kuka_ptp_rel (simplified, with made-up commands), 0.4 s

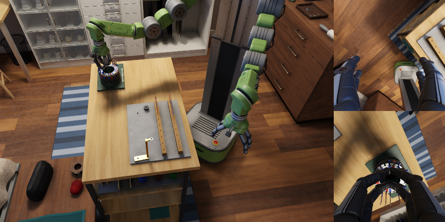R joints 34 47 0 61 126 139 168, 549 -510 976, 0 -1 -100, 25 -97 1, 0, tips 19 -5 146, 18 6 146, -18 4 146, -18 -5 145. L joints 14 49 20 40 125 140 -158, 654 346 1038, 0 0 -100, 0 -100 0, 126, tips 18 74 147, 18 -74 147, -18 -74 147, -18 74 147. Torso joints 775. Base. Camera 1329 492 1908, -55 -39 -74, -58 82 0

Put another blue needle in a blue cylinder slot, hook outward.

R: PTP_REL {A1 -0.02, A2 0.03, A3 -0.68, A4 -0.39, A5 1.41, A6 -1.96, A7 1.43}
R: SET_thumb({thumb_x 0.0, thumb_y -22.8, thumb_z 14.9})
R: SET_index({index_x 0.0, index_y 31.7, index_z 23.6})
R: SET_middle({middle_x 0.0, middle_y 31.4, middle_z 24.8})
R: SET_ring({ring_x 0.0, ring_y -29.7, ring_z 23.0})
